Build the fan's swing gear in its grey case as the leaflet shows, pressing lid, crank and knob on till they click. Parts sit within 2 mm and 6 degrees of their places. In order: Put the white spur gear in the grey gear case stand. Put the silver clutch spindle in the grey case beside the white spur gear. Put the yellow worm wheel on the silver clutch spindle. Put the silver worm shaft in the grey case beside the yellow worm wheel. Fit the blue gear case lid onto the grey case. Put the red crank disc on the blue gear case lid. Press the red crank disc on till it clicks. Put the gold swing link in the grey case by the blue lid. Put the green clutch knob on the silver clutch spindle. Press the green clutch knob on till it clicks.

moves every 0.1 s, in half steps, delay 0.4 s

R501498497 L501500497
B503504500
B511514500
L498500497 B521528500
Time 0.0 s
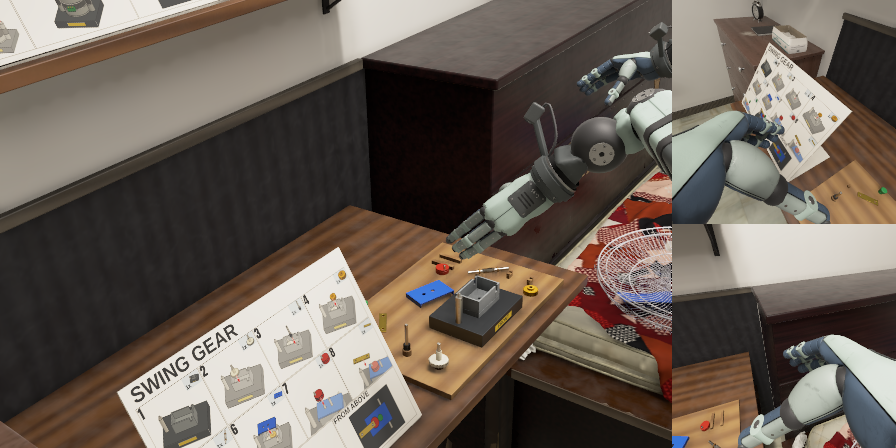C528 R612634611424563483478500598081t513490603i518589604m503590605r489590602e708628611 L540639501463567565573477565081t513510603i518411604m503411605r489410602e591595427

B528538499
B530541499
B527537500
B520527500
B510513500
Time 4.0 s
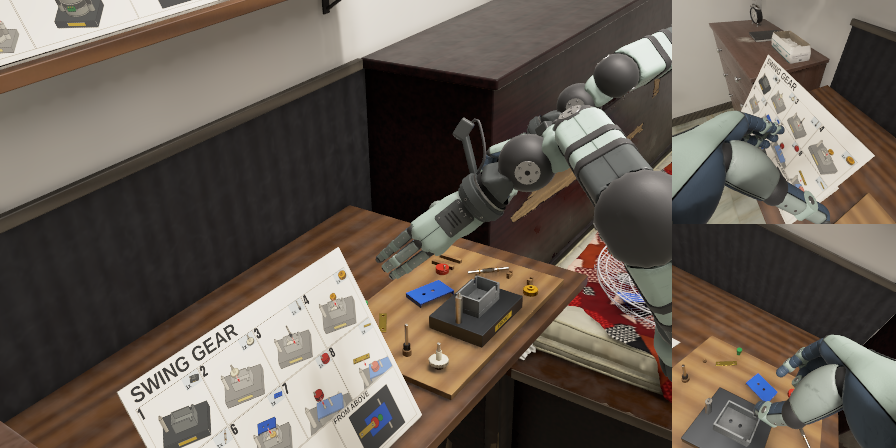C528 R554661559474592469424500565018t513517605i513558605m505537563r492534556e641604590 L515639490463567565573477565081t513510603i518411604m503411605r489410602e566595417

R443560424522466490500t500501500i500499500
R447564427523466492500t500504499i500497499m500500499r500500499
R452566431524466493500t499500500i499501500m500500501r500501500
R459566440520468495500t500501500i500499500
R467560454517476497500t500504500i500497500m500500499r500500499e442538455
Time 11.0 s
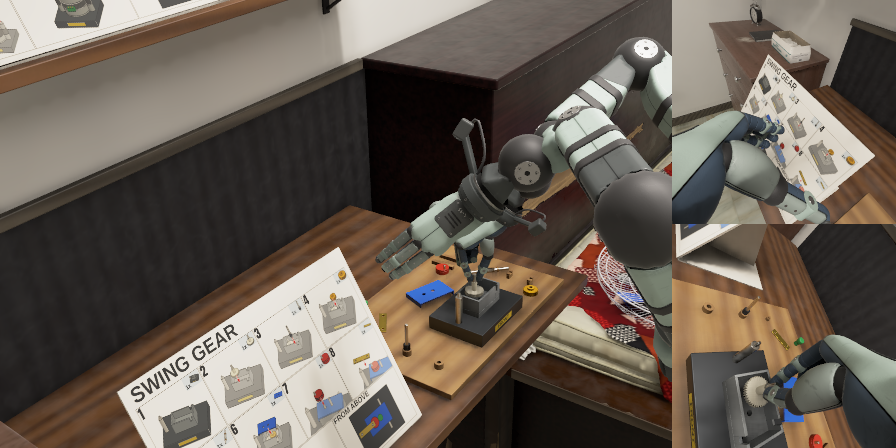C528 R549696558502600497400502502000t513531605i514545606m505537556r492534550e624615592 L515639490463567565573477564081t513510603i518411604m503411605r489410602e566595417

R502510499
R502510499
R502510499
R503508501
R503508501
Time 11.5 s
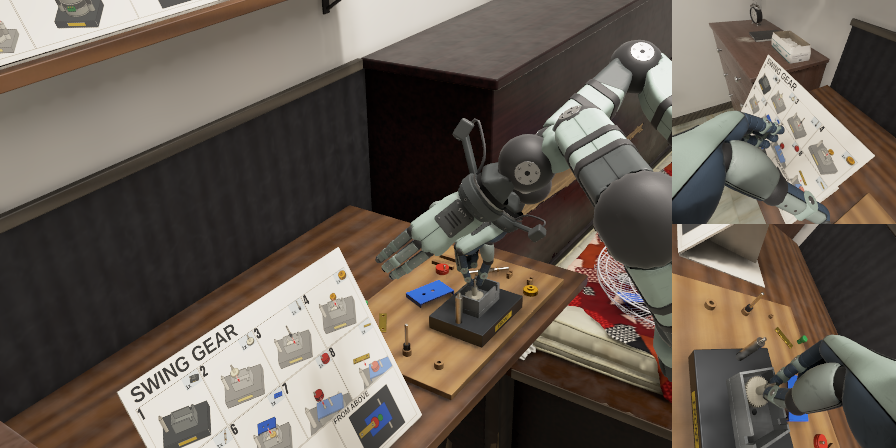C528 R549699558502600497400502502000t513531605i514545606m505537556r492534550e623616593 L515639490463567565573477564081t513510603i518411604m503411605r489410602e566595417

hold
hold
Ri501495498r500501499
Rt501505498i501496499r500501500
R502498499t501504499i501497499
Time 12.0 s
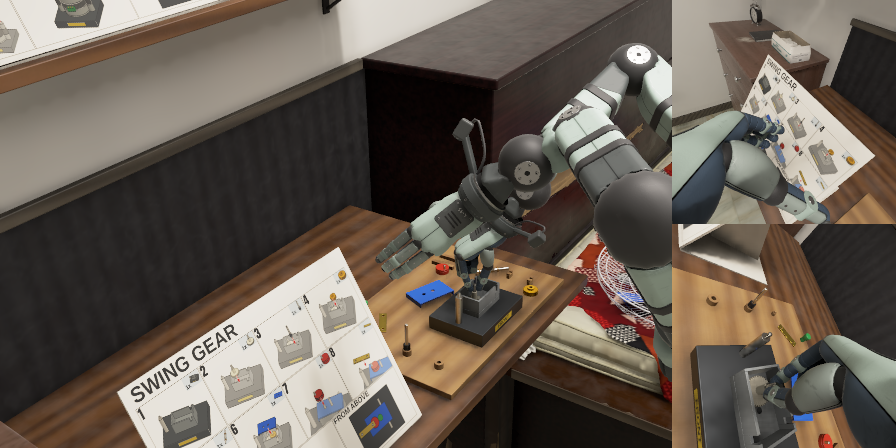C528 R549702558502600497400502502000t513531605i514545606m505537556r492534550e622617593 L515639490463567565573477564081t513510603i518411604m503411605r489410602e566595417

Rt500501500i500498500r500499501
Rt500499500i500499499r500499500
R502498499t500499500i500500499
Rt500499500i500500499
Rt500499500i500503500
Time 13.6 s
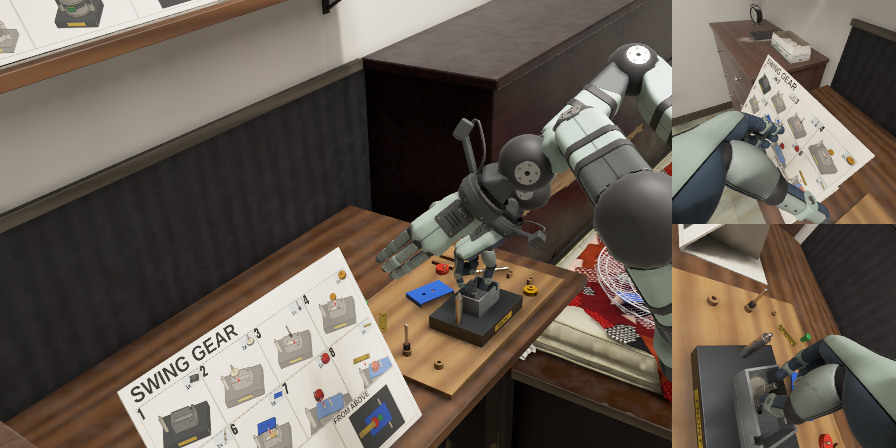C528 R549701558502600497400502502010t513524604i513555605m505537560r492534555e622617593 L515639490463567565573477564081t513510603i518411604m503411605r489410602e566595417

R428472446503492501500
R424486442503492501500
R425498444501490502500e432518449
R428508446502490503500e436526451
R438518452502492503500
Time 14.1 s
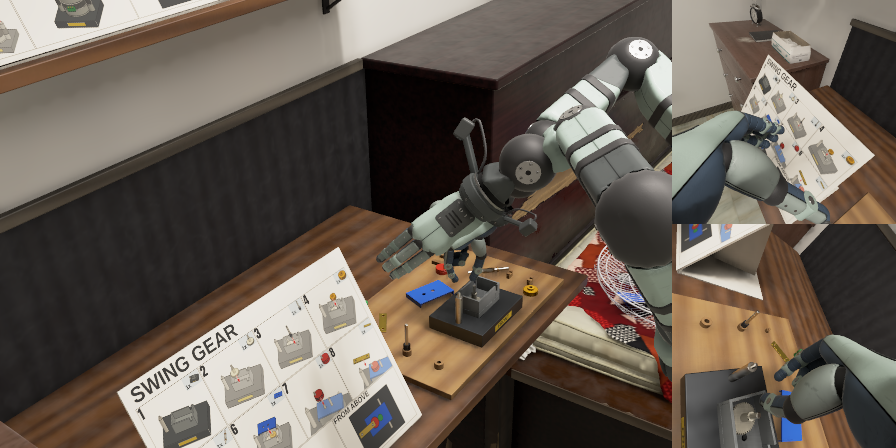C528 R540692552502600498400501498009t513524604i513555605m505537562r492534555e615612584 L516639490463567565573477564081t513510603i518411604m503411605r489410602e566595417

R451528461501494502500
R467534475501496502500
R481534488
R493522495
hold
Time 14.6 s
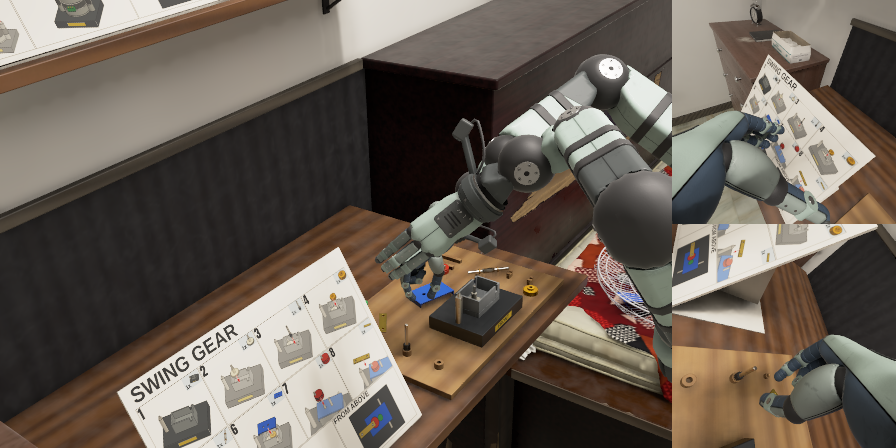C528 R521694538501600500401501490009t513524604i513555605m505537562r492534555e599618571 L515639490463567565573477564081t513510603i518411604m503411605r489410602e566595417

hold
hold
R505514504
R506532506500498500500
R505536504
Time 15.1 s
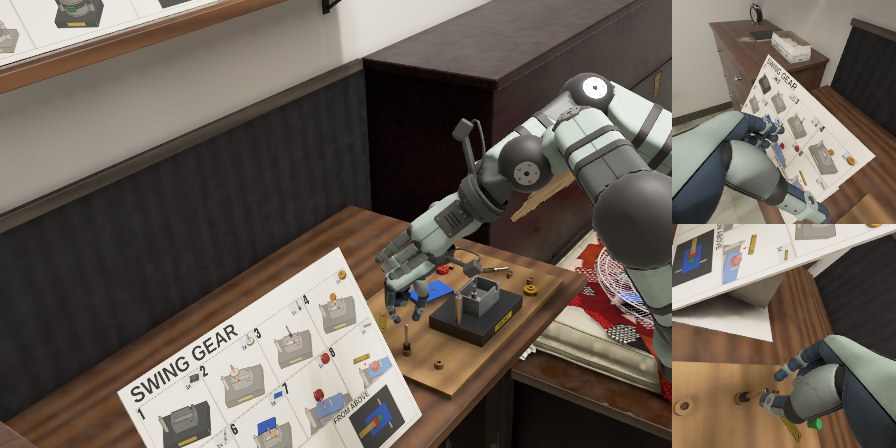C528 R516700535500600500401500489009t513524604i513555605m505537562r492534555e596621569 L515639490463567565573477564081t513510603i518411604m503411605r489410602e566595417

R503524501
R503512501
hold
hold
hold
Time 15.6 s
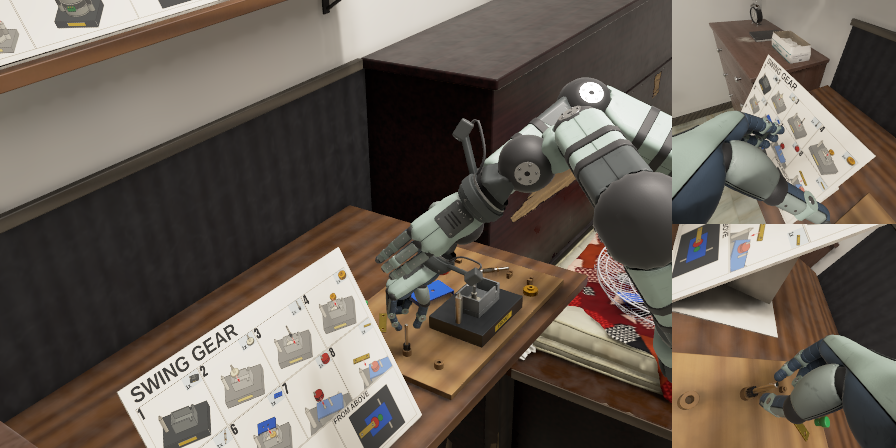C528 R517706536501600500401501488009t513524604i513555605m505537562r492534555e595624570 L515639490463567565573477564081t513510603i518411604m503411605r489410602e566595417

R502498499t500502500i500498500
Rt500505500i500495500
R502498499
Rt500505500i501495500
Rt500504500i501495500
Rt500504500i501495500
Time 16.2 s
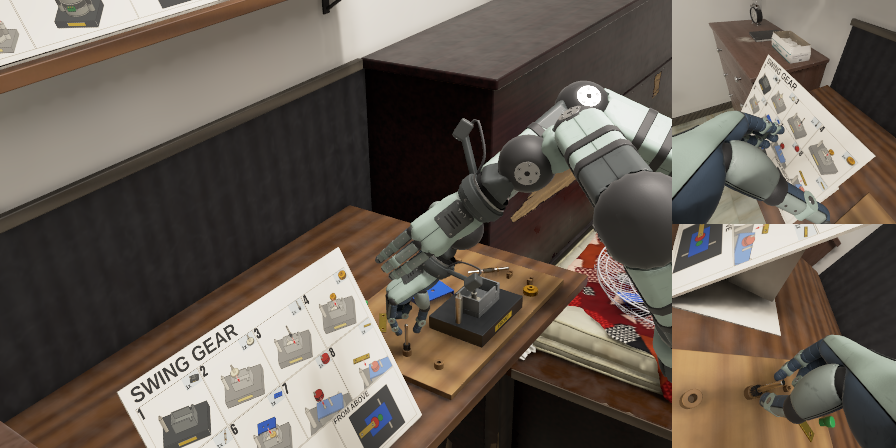C528 R517707536500600500401500488007t513525604i513553605m505537562r492534555e595625569 L515639490463567565573477564081t513510603i518411604m503411605r489410602e566595417

Rt500505500i501495500
Rt500503500
Rt500504498i500495498m500500499
Rt500504498i500494497m500500497r500500498
Rt501507498i501492498
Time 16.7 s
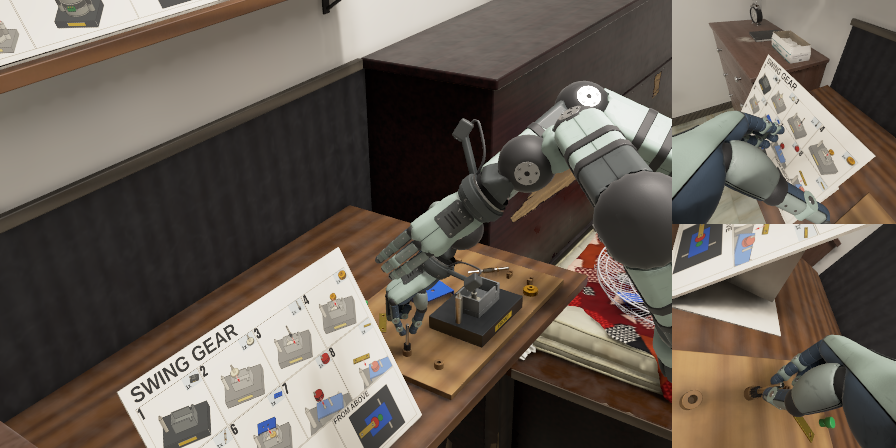C528 R517707536500600500401500488000t513531605i514547606m505537562r492534555e595625569 L515639490463567565573477564081t513510603i518411604m503411605r489410602e566595417

Rt501508498m500500497r500500498
Rm500500497r500500498
Rr500500498
Rt501506498i500494498
R503498501r500501499
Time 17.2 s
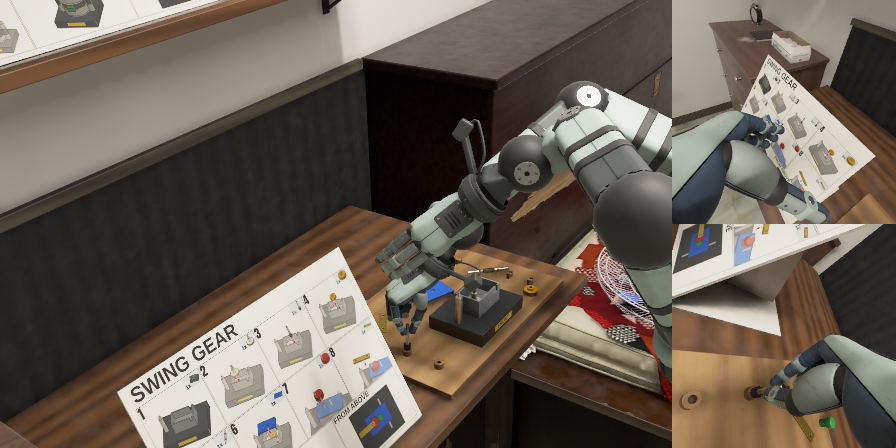C528 R517707536500600500401500488000t512532605i514546606m505537559r492534553e595625569 L515639490463567565573477564081t513510603i518411604m503411605r489410602e566595417

R503488501i501495498
R506474503
R520454514498498501500t501507499i501496499
R537440525500496500500i500497499
R553430537501494502500i500498499m500500501r500499501e557458544
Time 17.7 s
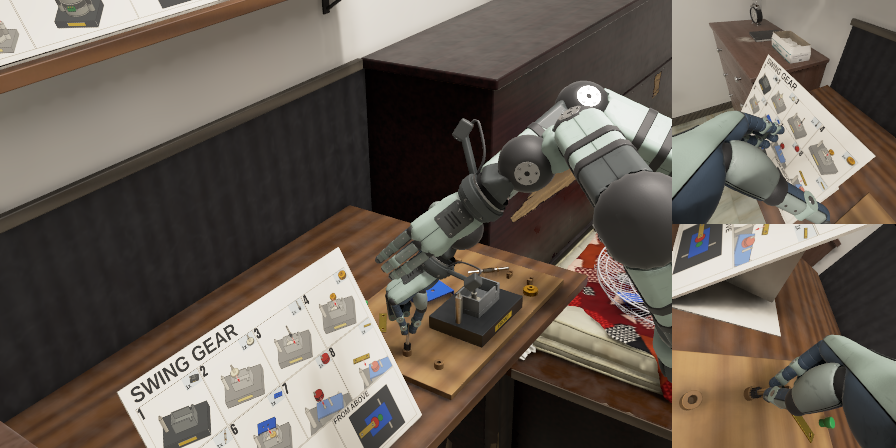C528 R517706536501600500401501488000t512532604i514541605m505537557r492535551e595624569 L515639490463567565573477564081t513510603i518411604m503411605r489410602e566595417

R562430545500494500500i501496499e567460549
R570434550500494500500t501507498i501494498e575464552
R572440551500494500500t501507498m500500499r500500499
R576452553500494500500t501506498i501494498
R578468557502494499500i501495498
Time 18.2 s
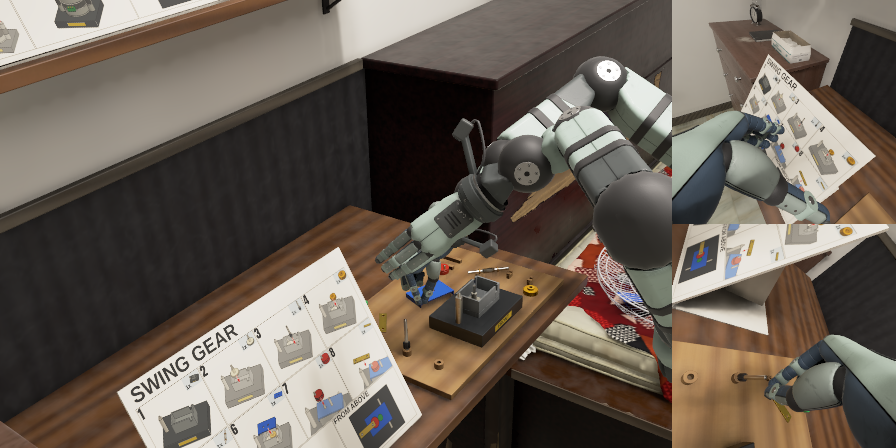C528 R526691543500600500401500484000t512534605i514543605m505537558r492534552e607614578 L515639490464567565573477564081t513510603i518411604m503411605r489410602e566595417

R575496556502494499500t501505498
R567524549500494500500t501504499i500497499m500500501
R546546533t501503499i500501500m500500502r500500502
R527554519500496500500m500500503r500500503
R511552508i500500499m500500503
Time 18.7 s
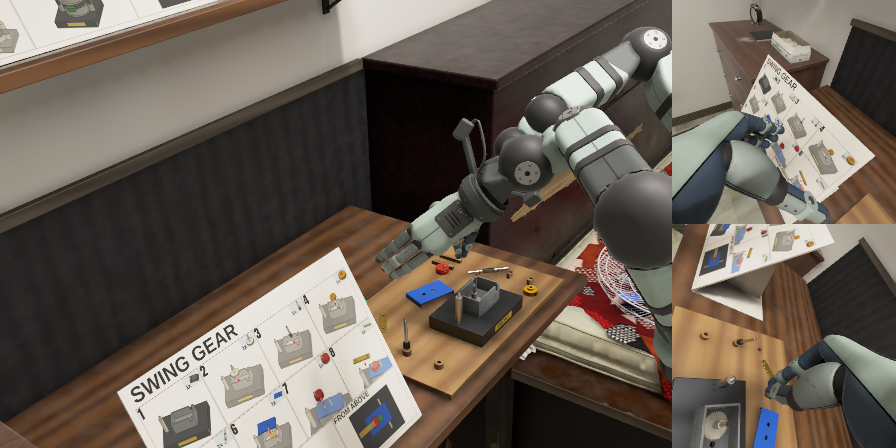C528 R546682557499600501402499479000t512534605i515541605m505537557r492534551e629609591 L515639490463567565573477564081t513510603i518411604m503411605r489410602e566595417

R505540502t500504499r500500502
R502522499
R502506499m500500501
Rt501504499i500501500
hold
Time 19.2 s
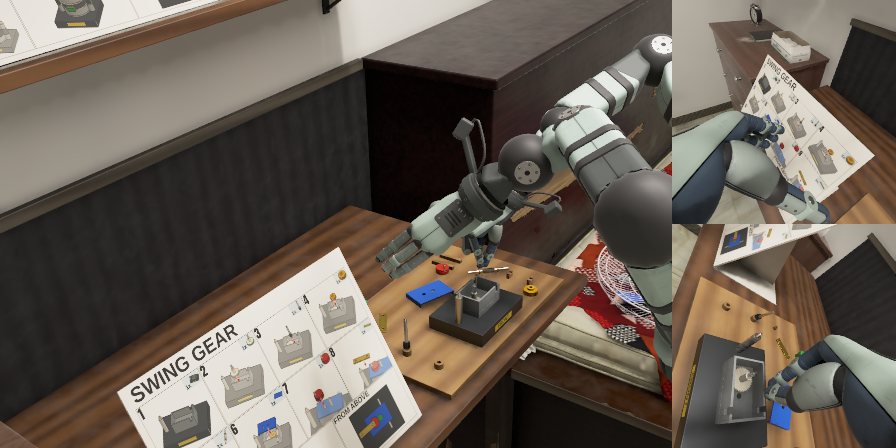C528 R552694562499600500403499476000t512533605i515542605m505537560r492534554e633616597 L515639490463567565573477564081t513510603i518411604m503411605r489410602e566595417

Rt501503499m500500501r500500501
hold
hold
Rt500504499
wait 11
Rm500500499r500500499
hold
hold
hold
hold
hold
hold
hold
hold
Rt501504498i501499499m500500499
Rr500500499
Rm500500499
Ri500500499
hold
hold
hold
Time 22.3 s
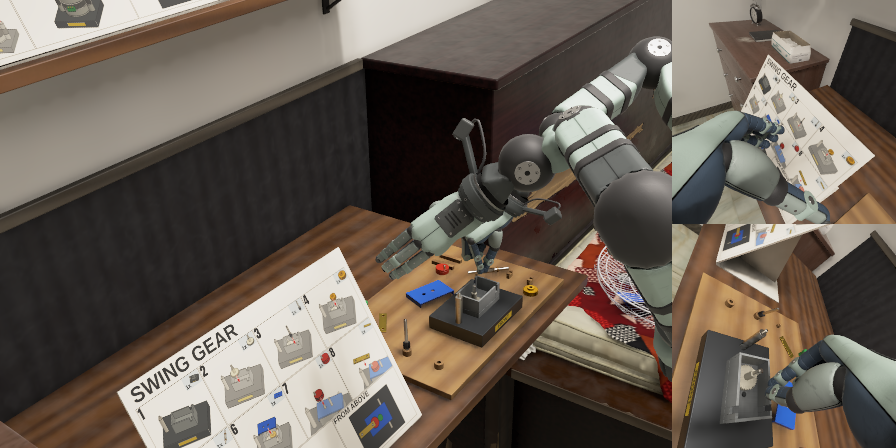C528 R552695562499600500403499476000t512533604i515541605m505537559r492534553e632616597 L515639490463567565573477564081t513510603i518411604m503411605r489410602e566595417

Rm500500499
Rr500500499
Ri500501500
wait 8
Rt500503499
hold
hold
Rt500504498
hold
Ri501501499
Ri501501499m500500499r500500499
R489494488t501503499i501502500e483502494
R462484469t500496500i499508501m500500501r500500501e456496479
R437482449499498498500t500489500i499515501m500500503r500500503
R418486436t500488500i498517501m500500504r500500504
R412494430i498512499
R411500431t500496500i498506499
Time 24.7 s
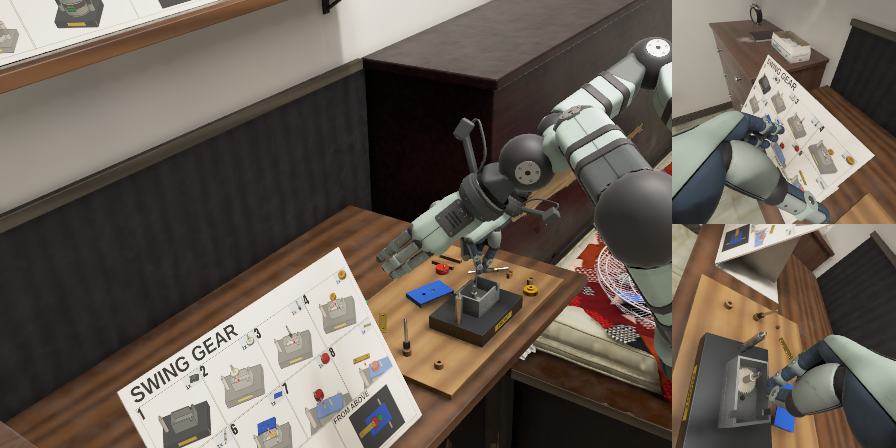C528 R549694559499600500403499476000t512532604i516542605m506537558r492534552e629616595 L516639491463567565573477564081t513510603i518411604m503411605r489410602e566595417

R417510434t501500501i499501500
R425520441i499499500
R444530454
R463536471t500502500
R480532486i500499500
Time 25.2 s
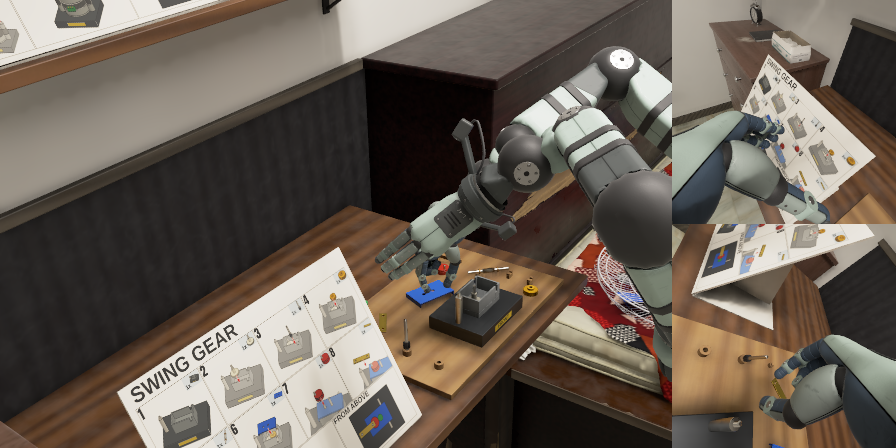C528 R526693543501600500403501475014t512521604i513558606m506537562r492534556e606616579 L515639490463567565573477565081t513510603i518411604m503411605r489410602e566595417

R495516496
R503502501500498500500t500501500
hold
R503498501500500500500
R504508503
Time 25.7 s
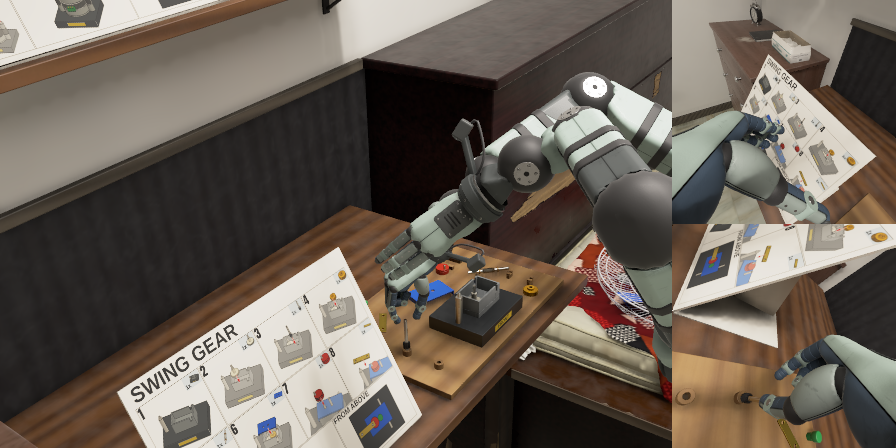C528 R516701535500600500403500475011t512523604i513556606m506537562r492534556e597622571 L515639490463567565573477564081t513510603i518411604m503411605r489410602e566595417

R509524504e498520513
R510532506
R507528505
R504518503
hold
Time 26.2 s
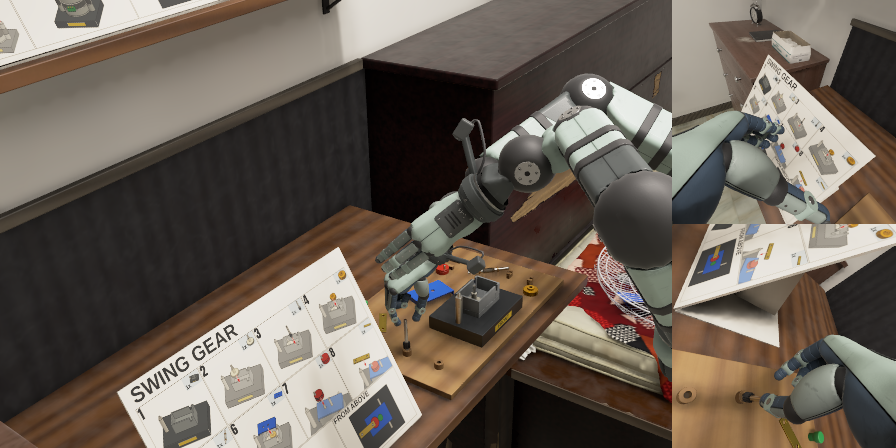C528 R517703535501600500403501475010t512524604i513556606m506537562r492534556e596623572 L515639490463567565573477564081t513510603i518411604m503411605r489410602e566595417

hold
hold
R504498500t500501500i499498500
Rt500505500i500495500
Ri500494500
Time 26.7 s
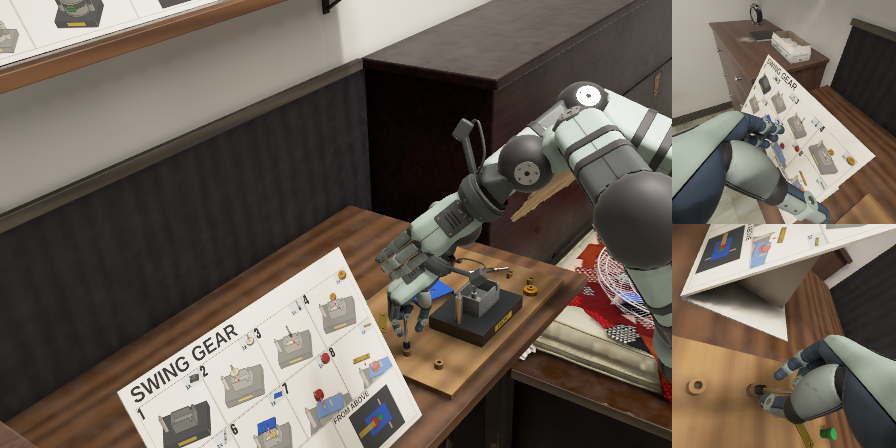C528 R518707536501600500403501475010t512524604i513556606m506537562r492534556e596626573 L515639490463567565573477564081t513510603i518411604m503411605r489410602e566595417

Rt500505500i501494500
Rt501504500i501494500
Rt500504500i501494500
Rt500504500i501494499
Rt500504500
Rt500505500i500496499
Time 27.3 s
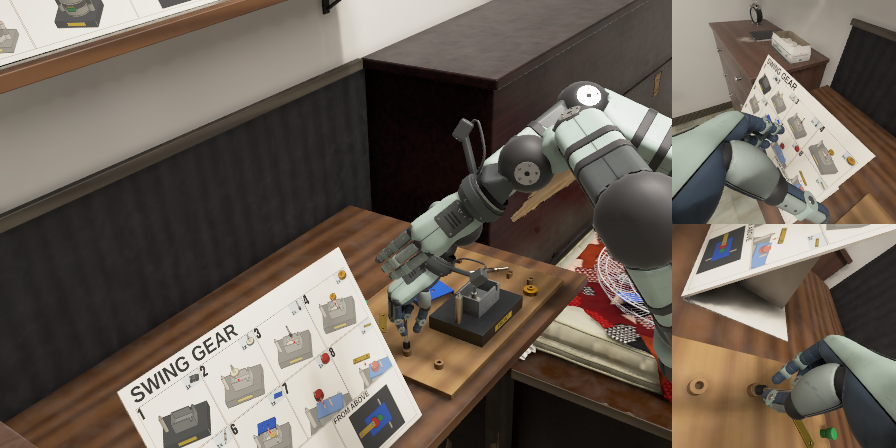C528 R518707536501600500403501475001t513529604i513549606m506537562r492534556e596626573 L515639490463567565573477564081t513510603i518411604m503411605r489410602e566595417

Ri500499500
Rt501505498i501495498m500500499r500500499
Rt501507497i502492497m500500497r500500497
Rt501505498i501494498
Rt500505499i500498499
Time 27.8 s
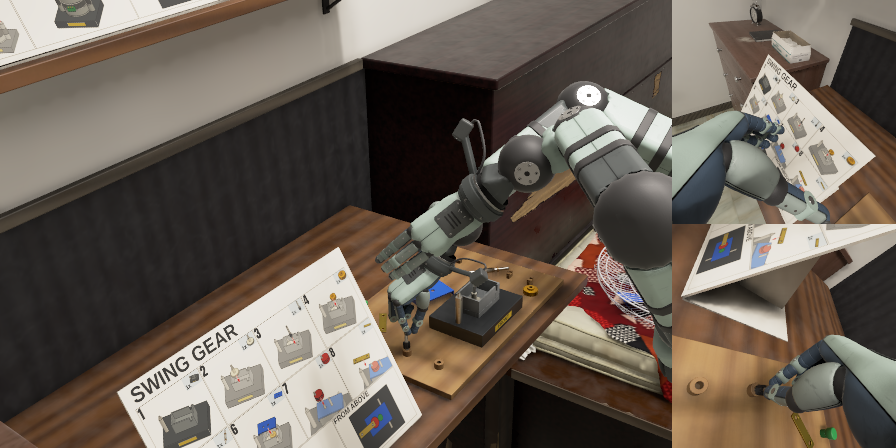C528 R518707536501600500403501475000t513534605i514544606m506537562r492534556e596626573 L515639490463567565573477564081t513510603i518411604m503411605r489410602e566595417

Rt500505499i499499500
Rt500505499i500501500m500500501r500500501
Rt500504499i500501500
Rt500505499i500499500m500500502
Ri500499500r500500501
hold
Rt501506498i501496499m500500499r500500499
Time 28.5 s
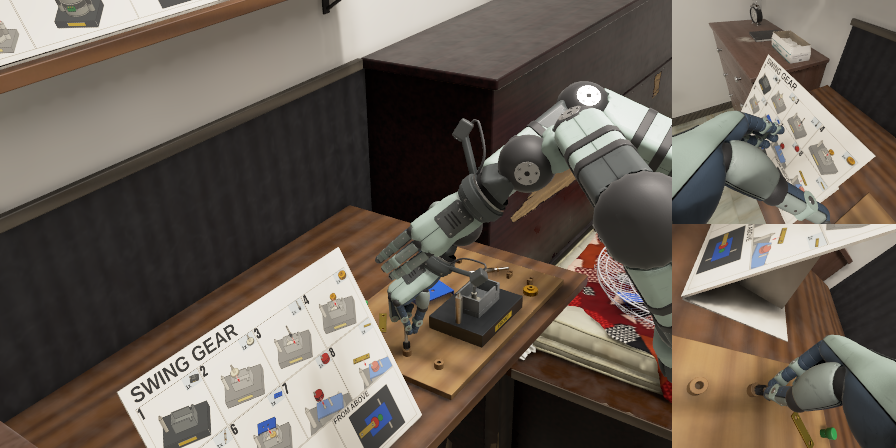C528 R518707536501600500403501475000t512533605i514542605m506537560r492534554e596626573 L515639490463567565573477564081t513510603i518411604m503411605r489410602e566595417

Rt501505498
Rm500500498
Rr500500499
Rt501505498
Rt501501499i500500499
Rt500494500i499507501m500500502r500500502
Rt500489500i498513500m500500503r500500503
Rt500490500
Rt500493500
Rt500497500
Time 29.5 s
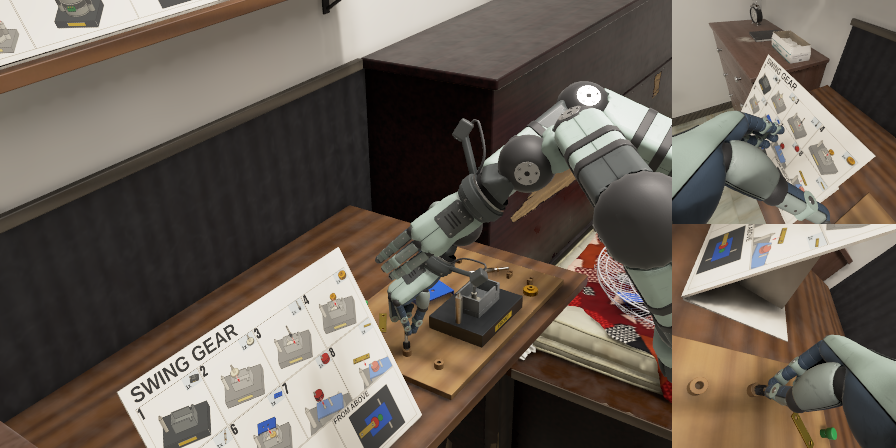C528 R518707536501600500403501475000t512533604i515543605m506537560r492534553e596626573 L515639490463567565573477564081t513510603i518411604m503411605r489410602e566595417

hold
hold
R503500498
Rt500501500
R503498498
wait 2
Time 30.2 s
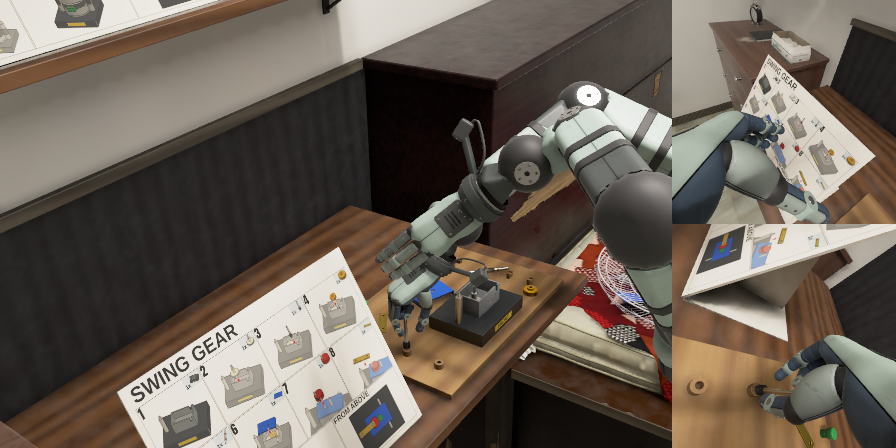C528 R518707536501600500403501475011t512523604i513556606m506537562r492534555e596626573 L515639490463567565573477564081t513510603i518411604m503411605r489410602e566595417

hold
Rt500503500i500497500
R504500503t500505500i500495500
hold
Rt500504500i500495500
R503498501t500504500i501495500
Rt500504500i501495500
Rt500504500i501495500
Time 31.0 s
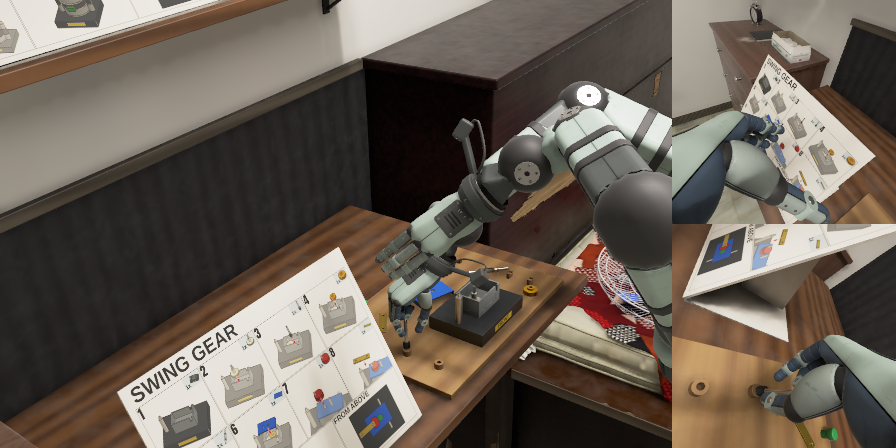C528 R518707536501600500403501475005t512527604i513553606m506537562r492534555e596626573 L515639490463567565573477564081t513510603i518411604m503411605r489410602e566595417

Rt500504500i500495499
Rt500505500i500495499
Rt500502499
Rt501505498i501493498m500500498r500500498
Ri501494498m500500497
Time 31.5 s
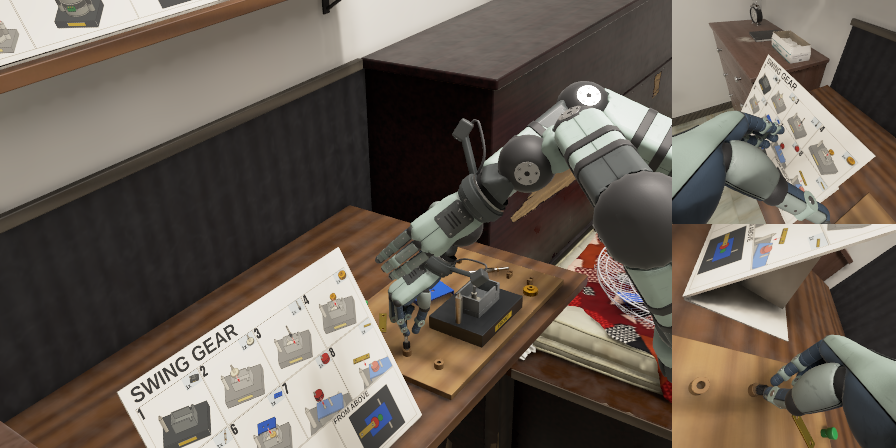C528 R518707536501600500403501475000t513532605i514546606m506537562r492534555e596626573 L515639490463567565573477564081t513510603i518411604m503411605r489410602e566595417

Rr500500497
Rm500500497
Rr500500498
hold
Rt500501500i500500499m500500501
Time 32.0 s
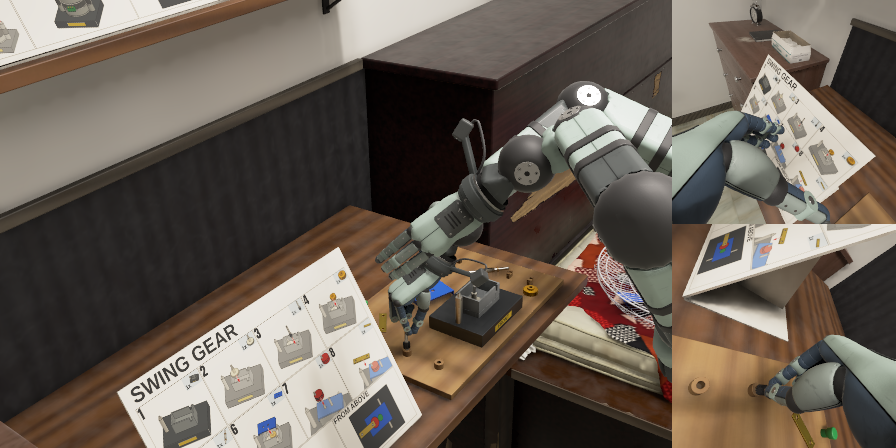C528 R518707536501600500403501475000t513534604i514543605m506537559r492534553e596626573 L515639490463567565573477564081t513510603i518411604m503411605r489410602e566595417

Rt500494500i499507500m500500503r500500502
Rt500490500i499512500m500500504r500500504
hold
hold
hold
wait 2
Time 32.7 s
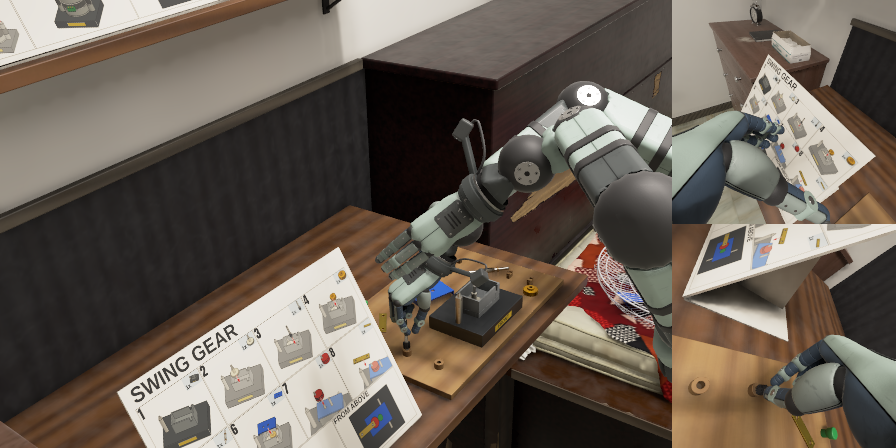C528 R518707536501600500403501475003t513528604i513550605m506537561r492534554e596626573 L515639490463567565573477564081t513510603i518411604m503411605r489410602e566595417

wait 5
R503498498t500503500i500498500
R503498496t500504500i500496500
R503498496t500504500
Rt500504500i500496500
Rt500504500i501496500
Rt500504500i501496500
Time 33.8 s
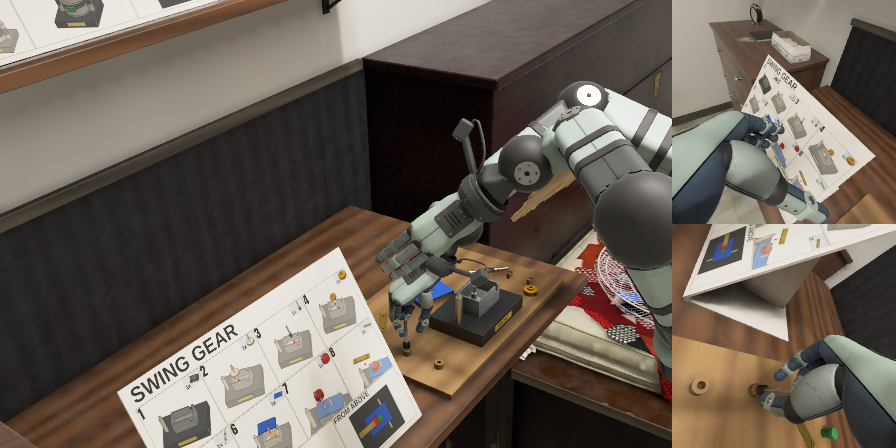C528 R518707535501600500403501475007t513526604i513553605m506537562r492534555e596626573 L515639490463567565573477564081t513510603i518411604m503411605r489410602e566595417

Rt500504500i501495500
Rt500504500i500495500
Rt500504500i500495500
Rt499504500
Rt500503499i501496499
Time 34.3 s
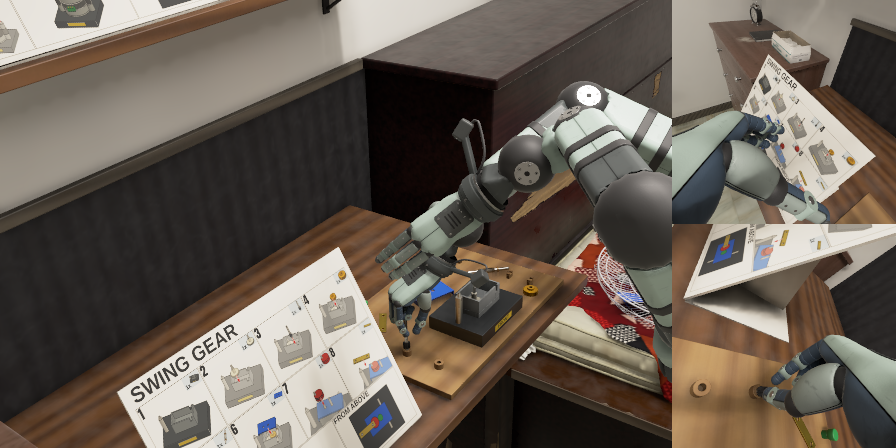C528 R518707535501600500403501475000t513531604i514547605m506537562r492534555e596626572 L515639490463567565573477564081t513510603i518411604m503411605r489410602e566595417

Rt500506498i501492498m500500498r500500498
Ri501494498m500500497
Ri501494498r500500497
Rm500500497
Rt501506499r500500498
Rt501505499i501496499m500500499
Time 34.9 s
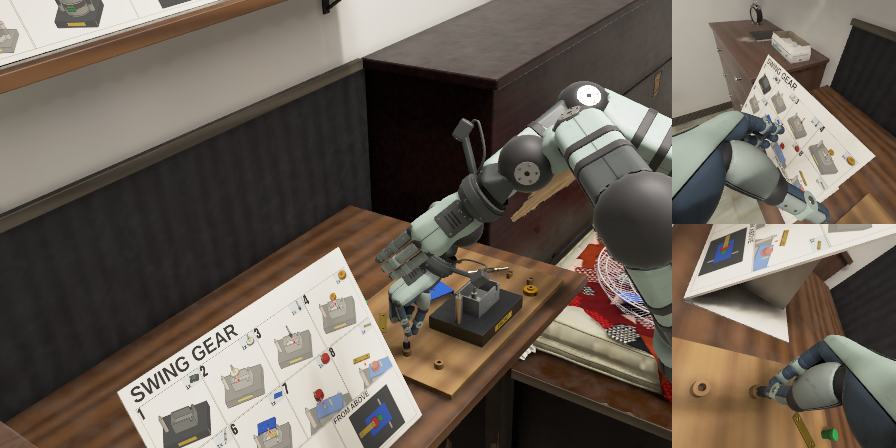C528 R518707535501600500403501475000t513534604i514543605m506537561r492534555e596626572 L515639490463567565573477564081t513510603i518411604m503411605r489410602e566595417

Ri500497499
Rt500504499i500499500m500500502r500500501
Rt500505498i500498499
hold
Rt500506498i501495498
Ri501495498m500500499
Rt500501499i500499499m499500500
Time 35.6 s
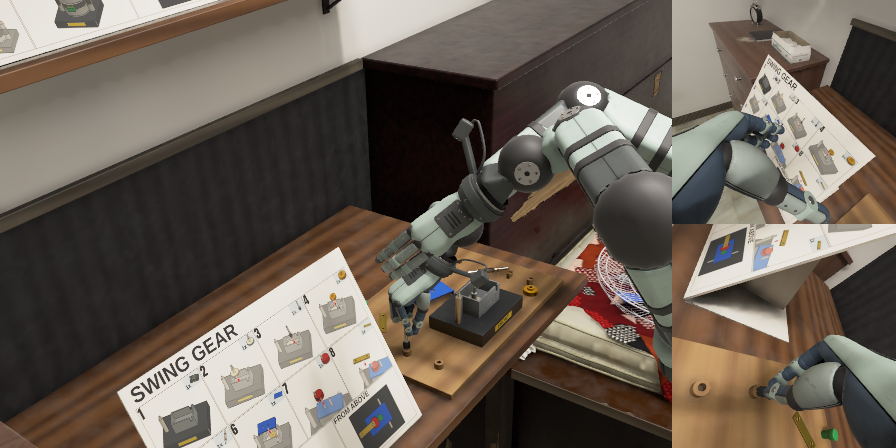C528 R518707535501600500403501475000t512534605i514543606m506537559r492534552e596626572 L515639490463567565573477564081t513510603i518411604m503411605r489410602e566595417

Rt500494500i499506501m500500501r500500502
Rt501488500i499512501m500500503r500500503
Rt500489500i499511500m500500503
hold
Rt500497500
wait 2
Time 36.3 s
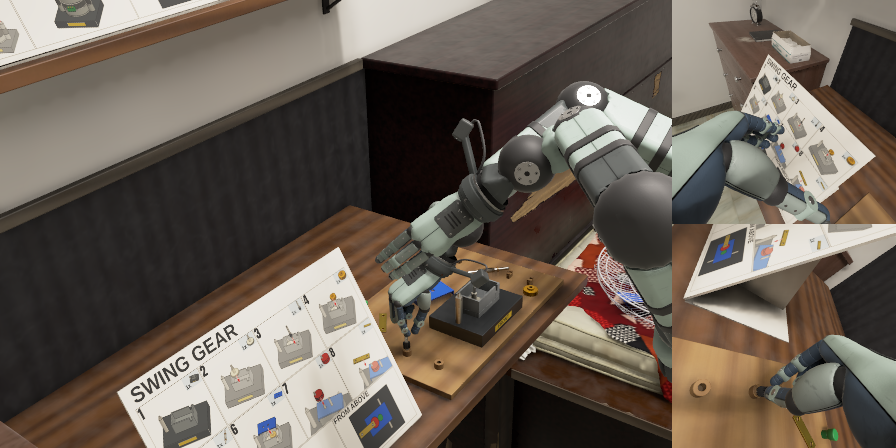C528 R518707535501600500403501475003t512528604i513551606m505537561r492534555e596626572 L515639490463567565573477564081t513510603i518411604m503411605r489410602e566595417

hold
R503498498
Rt500501500
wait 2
Rt500503500i500498500
Rt500504500i500496500
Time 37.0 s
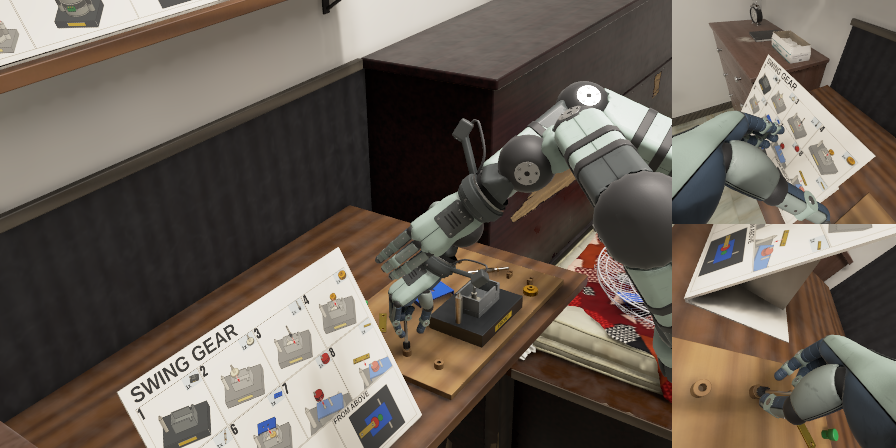C528 R518707535501600500403501475010t512524604i513556605m505537562r492534556e596626572 L515639490463567565573477564081t513510603i518411604m503411605r489410602e566595417

Rt500504500
Rt500504500i500496500
Rt500504500i500496500
Rt500504500i500496500
Rt500504500i501496500
Rt500504500i501496500
Rt500504500i501495500
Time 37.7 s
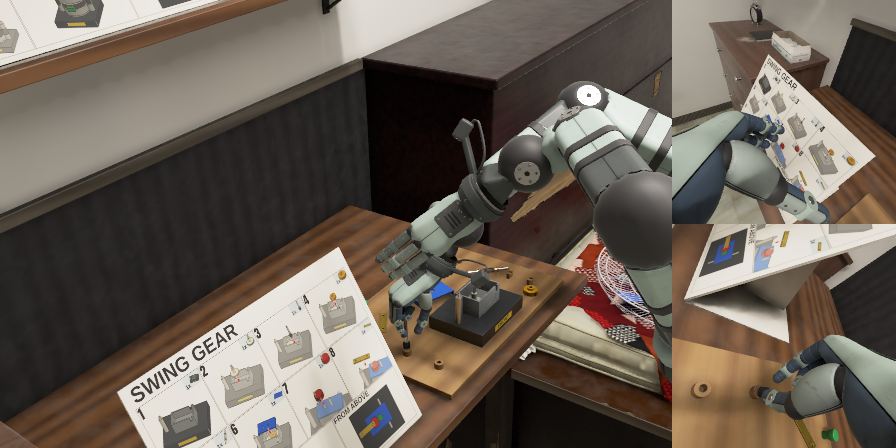C528 R518707535501600500403501475002t513529604i513551606m505537562r492534556e596626572 L515639490463567565573477564081t513510603i518411604m503411605r489410602e566595417

Rt500504500i500495500
Rt500504499i500496499m500500499r500500499
Rt500507498i501492497m500500497r500500498
Rt500506498i501494498
Ri501497499m500500497r500500498
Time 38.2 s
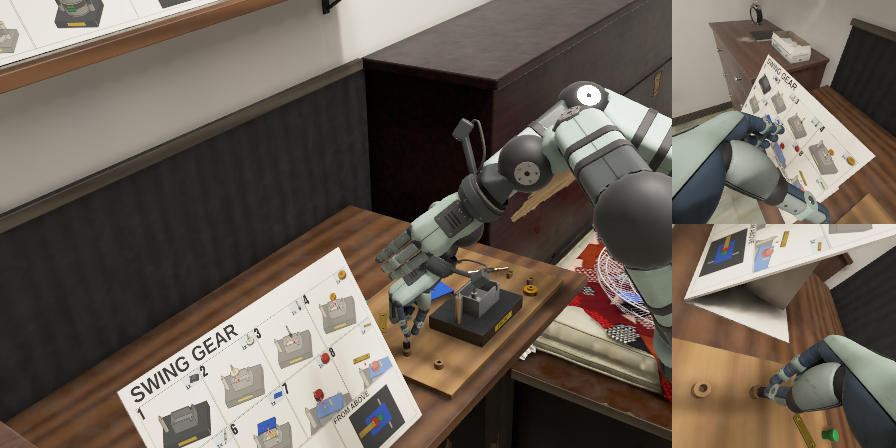C528 R518707535501600500403501475000t513534605i514545606m505537562r492534556e596626572 L515639490463567565573477564081t513510603i518411604m503411605r489410602e566595417

Rt500504499i500501500m500500499
Rm500500501r500499500
Rm500500502r500500501
Rm500500502
Rr500500501
Rm500500501r500500501
Ri501499500
hold
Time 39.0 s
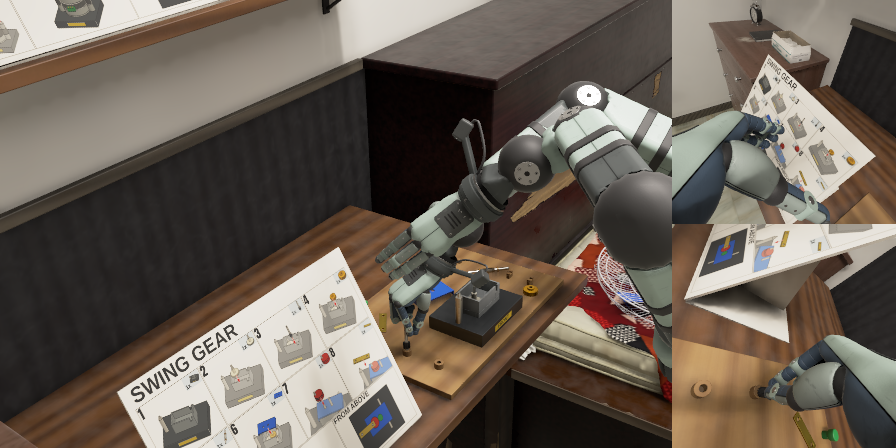C528 R518707535501600500403501475000t512534605i514542605m505537561r492534554e596626572 L515639490463567565573477564081t513510603i518411604m503411605r489410602e566595417

Rt501505498i501498499m500500499r500500499
Rt500506498i500496498m500500498
Rr500500498
Rt500502499i500499499r500500499
Rt500494500i499506501m500500501r500500501
Rt501488500i499511500m500500502r500500502
Ri499511500m500500503r500500502
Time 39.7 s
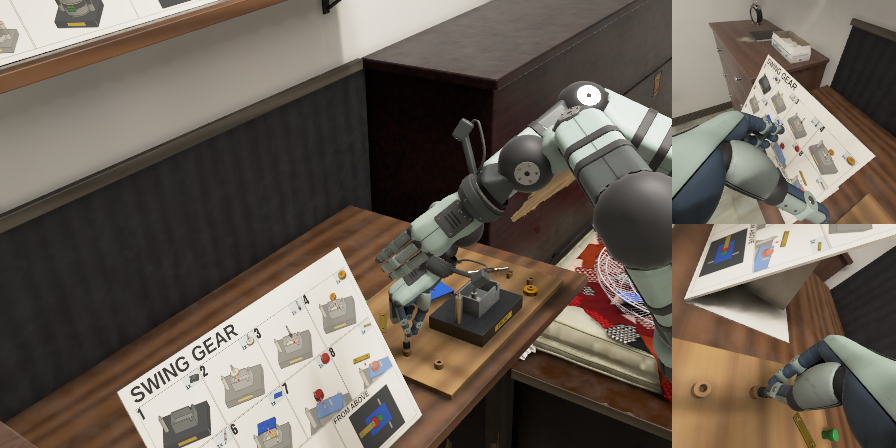C528 R518707535501600500403501475000t512535604i514544605m505537560r492534553e596626572 L515639490463567565573477564081t513510603i518411604m503411605r489410602e566595417

Rm500500502
Ri499504500
Ri499501500
hold
hold
R503500498
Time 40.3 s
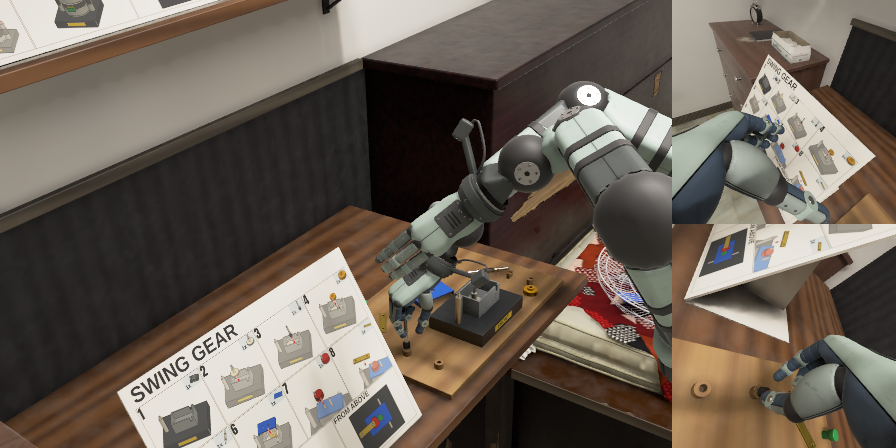C528 R518707535501600500403501475010t513524604i513556605m505537563r492534555e596626572 L515639490463567565573477564081t513510603i518411604m503411605r489410602e566595417

hold
hold
R503498501
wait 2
Rt500502500i500498500
Rt500504500i501496500
Rt500504500
Rt500504500i501496500
Rt500504500i500496500
Rt500504500i500496500
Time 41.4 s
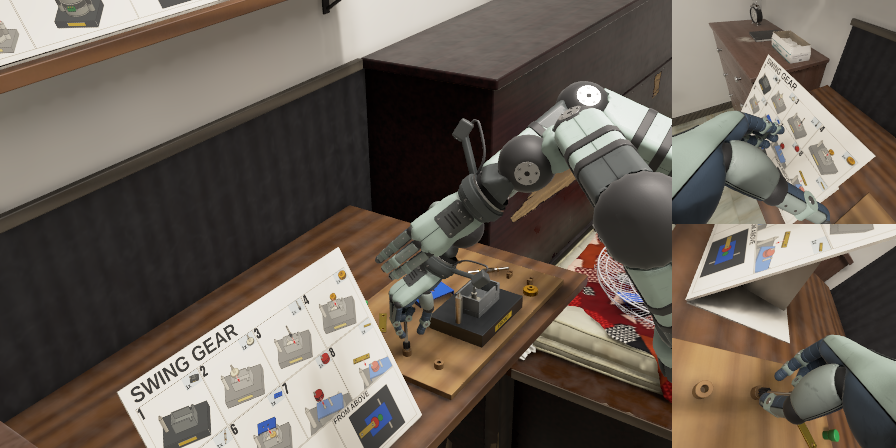C528 R518707535501600500403501475008t513525604i513554606m505537563r492534555e596626572 L515639490463567565573477564081t513510603i518411604m503411605r489410602e566595417

Rt500504500i500496500
Rt499504500i500496500
Rt499504500i500495500
Rt500504500i501495499
Rt500502500i500497499
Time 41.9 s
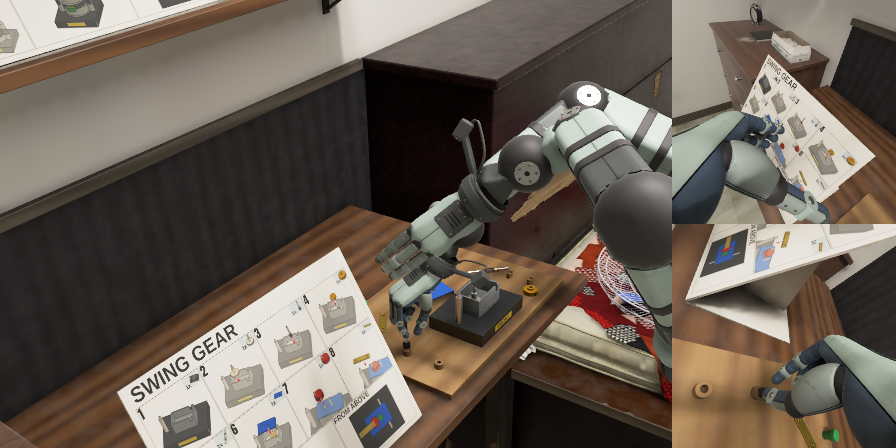C528 R518707535501600500403501475000t513531604i514549606m505537563r492534555e596626572 L515639490463567565573477564081t513510603i518411604m503411605r489410602e566595417

Rt501505499i501493498m500500499r500500499
Rt501506498m500500497r500500497
Rt501504498i501495498
Rt501505498i501494498m500500497
Rt501504499i501495499r500500499
